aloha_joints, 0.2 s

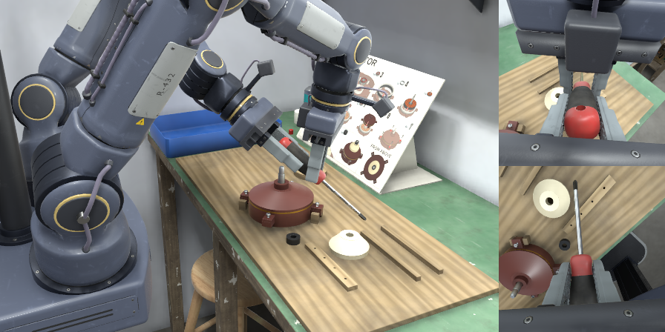R joints 4 28 15 94 159 -69 65, 457 -178 193, -11 10 -99, -70 -71 0, 27. L joints -21 40 30 115 62 -28 98, 434 -155 210, 56 -56 -61, -70 -71 0, 33. Torso joints 513. Base. Camera 9 -875 568, 38 83 -41, 91 -42 0
[-0.370, 0.700, 0.524, 2.012, 1.077, -0.490, 1.716, 0.30, 0.064, 0.484, 0.260, 1.637, 2.773, -1.213, 1.134, 0.25, 0.513, 0.000, 0.000, 0.000]

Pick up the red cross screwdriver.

[-0.368, 0.700, 0.525, 2.013, 1.073, -0.490, 1.719, 0.01, 0.064, 0.484, 0.260, 1.636, 2.774, -1.213, 1.134, 0.47, 0.513, 0.000, 0.000, 0.000]
